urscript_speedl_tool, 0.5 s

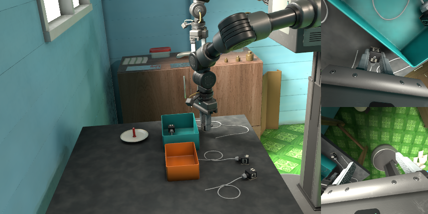R 160 432 1716, 0 100 0, 48 0 88, 110. L 140 643 1322, 0 100 0, -44 0 90, 27. Base. Camera 685, -3 38 92, 100 8 0

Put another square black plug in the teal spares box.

speedl(in_tool([0.000, 0.000, 0.000, 0.00, 0.00, 0.00]), a=5) # right
rq_move(0) # right
speedl(in_tool([0.000, 0.000, -0.277, 0.00, 0.00, 0.00]), a=5) # left
rq_move(254) # left
set_base([0.000, 0.000, 0.000])
